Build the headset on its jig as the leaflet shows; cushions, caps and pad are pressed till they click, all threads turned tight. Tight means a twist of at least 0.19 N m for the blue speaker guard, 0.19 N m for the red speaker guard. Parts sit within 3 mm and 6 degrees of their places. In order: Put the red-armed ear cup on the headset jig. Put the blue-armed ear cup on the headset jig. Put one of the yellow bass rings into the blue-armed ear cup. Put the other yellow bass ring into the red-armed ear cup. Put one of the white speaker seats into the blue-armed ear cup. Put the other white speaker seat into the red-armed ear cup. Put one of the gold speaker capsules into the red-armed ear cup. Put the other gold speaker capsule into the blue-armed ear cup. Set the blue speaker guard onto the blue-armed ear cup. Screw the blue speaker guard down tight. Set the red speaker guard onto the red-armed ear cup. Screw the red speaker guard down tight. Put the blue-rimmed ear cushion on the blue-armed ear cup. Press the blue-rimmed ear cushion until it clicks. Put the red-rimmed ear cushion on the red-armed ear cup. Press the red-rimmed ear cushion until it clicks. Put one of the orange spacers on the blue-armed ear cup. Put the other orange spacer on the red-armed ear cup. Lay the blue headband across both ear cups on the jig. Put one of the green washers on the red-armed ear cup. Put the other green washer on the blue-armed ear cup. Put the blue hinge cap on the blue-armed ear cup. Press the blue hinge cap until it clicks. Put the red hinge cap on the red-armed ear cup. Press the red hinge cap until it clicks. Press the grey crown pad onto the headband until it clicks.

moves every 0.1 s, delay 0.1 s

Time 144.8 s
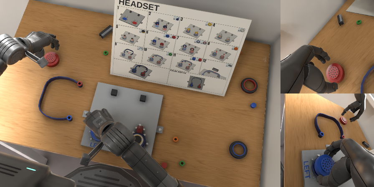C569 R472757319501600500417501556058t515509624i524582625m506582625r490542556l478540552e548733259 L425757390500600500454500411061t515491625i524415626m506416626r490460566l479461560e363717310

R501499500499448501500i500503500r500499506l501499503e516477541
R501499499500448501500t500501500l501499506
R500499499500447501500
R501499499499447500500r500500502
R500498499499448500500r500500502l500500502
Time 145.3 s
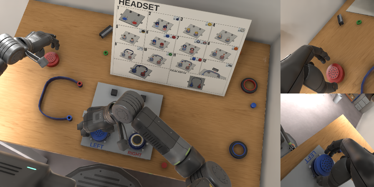C569 R472757319500600500403501477061t515508624i524585625m506585625r490540563l479539558e551722281 L425757390500600500454500411061t515491625i524415626m506416626r490460566l479461560e363717310

R501499499499448500500r500500502
R501499499500451501500r500500502
R501499500500469501500r500500502
R500499500500487500500
R501499499
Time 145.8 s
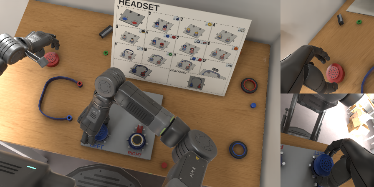C569 R472757319500600500444500417061t515509624i524585625m506585625r490540566l478539559e542716295 L425757390500600500454500411061t515491625i524415626m506416626r490460566l479461560e363717310

hold
R501499499500501500500
R500499499500502500500t500505500i500495500m500495500
R500499499500503500500
R501499499500504500500t500505500i500495500m500495500
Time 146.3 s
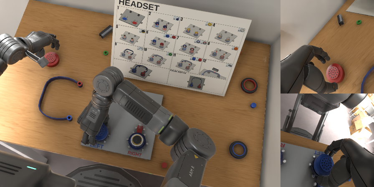C569 R472757319500600500442500418055t515512624i524581625m506581625r490540566l478539559e542716294 L425757390500600500454500411061t515491625i524415626m506416626r490460566l479461560e363717310

R501499499500506500500t500504500i500495500m500495500
R501499499500516500500t500502500i499499500m500499500
R501500499501532500500t501508500i499497500m500497499r500500498l500500499
R501500499501545500500t502514498i499495499m500494498r500500497l501500497e522517464
R501499499501550500500t502515498i499494499m500493498
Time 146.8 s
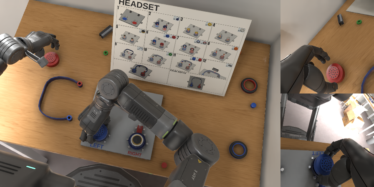C569 R472757319501600500415501448051t515513624i524580625m506580625r490540564l478539558e548720286 L425757390500600500454500411061t515491625i524415626m506416626r490460566l479461560e363717310

R500499499500551501500t502515498i499492499m500491498r500500497
R500499499500551501500r500500497l501500498
R500499499500551500500l501500498
R500499499500550500500r500500497l500500498e495519459
R500499500501551500500l500500498
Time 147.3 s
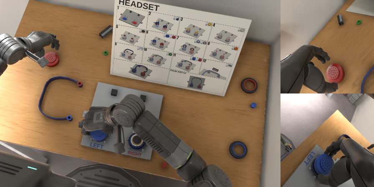C569 R472757319500600499406500534050t515514624i524579625m506579625r490540560l479539555e553728265 L425757390500600500454500411061t515491625i524415626m506416626r490460566l479461560e363717310

R500499500501551500500
R500499500500551500500r500501497l500501498
R500499500500551500500
R500499500500540499500
R500499500500522499500
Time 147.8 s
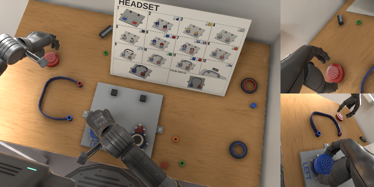C569 R472757319499600500463500593050t515514624i524579625m506579625r490541557l479540552e536739248 L425757390500600500454500411061t515491625i524415626m506416626r490460566l479461560e363717310

Rr499501499l500501499
hold
hold
Rr500502499
hold
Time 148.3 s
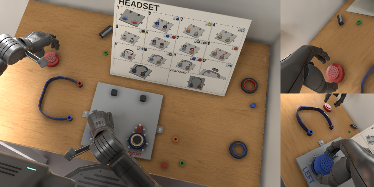C569 R472757319500600500469500595050t515514624i524579625m506579625r490543556l478541551e533740247 L425757390500600500454500411061t515491625i524415626m506416626r490460566l479461560e363717310

R500500500
hold
hold
hold
R500500501500499500500t501508500i500496500m500496500
R500499501500495500500t500499500i500499500m500499500
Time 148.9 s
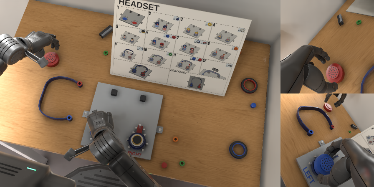C569 R472757319500600500468500595051t515513624i524579625m506579625r490543556l478541551e533740248 L425757390500600500454500411061t515491625i524415626m506416626r490460566l479461560e363717310

R501499501500478500500i500501500m500501500
R500500500500460500500t500499500i500502500m500502500
R502500500500450500500t500499500i500503500m500503500
R502500500500448501500t500499500i500504500m500504500
R502499500500448501500t500497500i500504500m500504500e528475539
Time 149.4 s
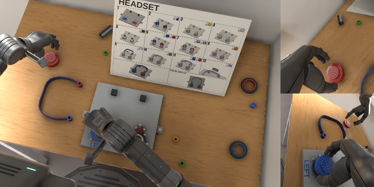C569 R472757320501600500413501549058t515510624i524582625m506583625r490543556l478541551e550731260 L425757390500600500454500411061t515491625i524415626m506416626r490460566l479461560e363717310

R501499499499448501500
R500499499499448501500t500499500i500502500r500498504l500500502
R501499500500447501500m500501500l500499503e494482542
R501499499500448500500r500498507l501498506
R501499499500448500500r500500504
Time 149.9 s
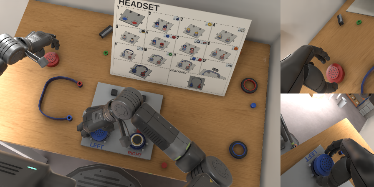C569 R472757319501600501408501460062t515508624i524585625m506585625r490541561l478540556e551722281 L425757390500600500454500411061t515491625i524415626m506416626r490460566l479461560e363717310

R500498499499448500500r500500504l500500503
R500498499499451500500r500500502l500500502
R501499500500468500500r500500502l500500502
R501499500500487500500r500500502
hold
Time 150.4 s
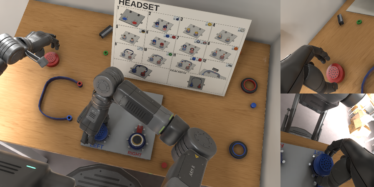C569 R472757320500600500444500417062t515508624i524585625m506585625r490541565l478539559e542716295 L425757390500600500454500411061t515491625i524415626m506416626r490460566l479461560e363717310

R501499498r500499501
Rr500499501
R501500499500501500500t500505500i500495500m500495500
R501499499500502500500
R501499499500504500500i500495500m500495500
